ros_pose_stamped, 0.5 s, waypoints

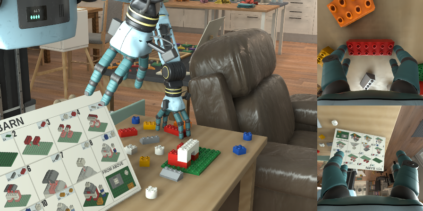R 531 -234 381, -39 -4 -92, 11 -99 0, 112, tips 19 -66 131, 19 66 131, -19 66 131, -19 -66 131. L 275 449 20, 0 0 -100, 98 -22 0, 102, tips 19 59 132, 19 -59 133, -19 -58 133, -19 58 132. Base. Camera 1071 -958 626, -50 81 -30, 85 52 1
right_pose: {position: {x: 0.5309, y: -0.2344, z: 0.3807}, orientation: {x: 0.978, y: 0.052, z: -0.200, w: 0.009}}
right_gripper: {position: 0.1117}
right_thumb: {thumb_x: 0.0186, thumb_y: -0.0659, thumb_z: 0.1312}
right_index: {index_x: 0.0186, index_y: 0.0657, index_z: 0.1312}
right_middle: {middle_x: -0.0186, middle_y: 0.0658, middle_z: 0.1312}
right_ring: {ring_x: -0.0186, ring_y: -0.0657, ring_z: 0.1312}
left_pose: {position: {x: 0.2750, y: 0.4492, z: 0.0200}, orientation: {x: -0.781, y: -0.625, z: -0.001, w: 0.002}}
left_gripper: {position: 0.1021}
left_thumb: {thumb_x: 0.0187, thumb_y: 0.0595, thumb_z: 0.1320}
left_index: {index_x: 0.0186, index_y: -0.0589, index_z: 0.1326}
left_middle: {middle_x: -0.0186, middle_y: -0.0584, middle_z: 0.1325}
left_ring: {ring_x: -0.0186, ring_y: 0.0580, ring_z: 0.1325}
base: {forward: 0.0000, left: 0.0000, turn_left: 0.000}

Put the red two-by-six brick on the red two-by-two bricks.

right_pose: {position: {x: 0.5307, y: -0.2345, z: 0.3808}, orientation: {x: 0.978, y: 0.052, z: -0.200, w: 0.009}}
right_middle: {middle_x: -0.0186, middle_y: 0.0657, middle_z: 0.1312}
left_pose: {position: {x: 0.2754, y: 0.4496, z: 0.0166}, orientation: {x: -0.780, y: -0.625, z: -0.002, w: 0.002}}
left_gripper: {position: 0.0748}
left_thumb: {thumb_x: 0.0187, thumb_y: 0.0294, thumb_z: 0.1318}
left_index: {index_x: 0.0186, index_y: -0.0167, index_z: 0.1305}
left_middle: {middle_x: -0.0186, middle_y: -0.0167, middle_z: 0.1302}
left_ring: {ring_x: -0.0186, ring_y: 0.0163, ring_z: 0.1301}
base: {forward: 0.0001, left: 0.0000, turn_left: 0.000}
